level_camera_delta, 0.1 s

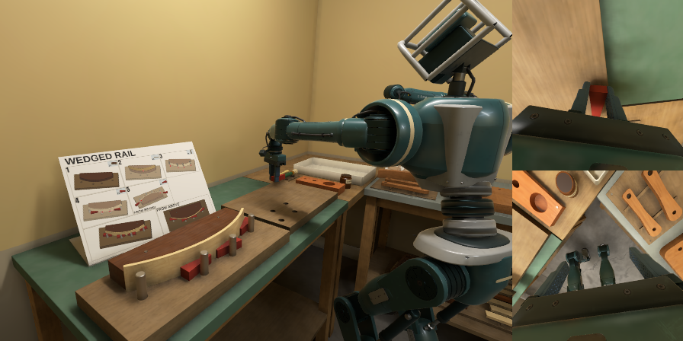R 565 187 1191, 0 100 0, 94 0 34, 110. L 92 377 1256, 0 100 -1, -53 1 84, 29. Base. Camera 437, 1 26 97, 100 -2 0

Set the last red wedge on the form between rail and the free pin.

R500500500 L498458493500500500472 B500500500
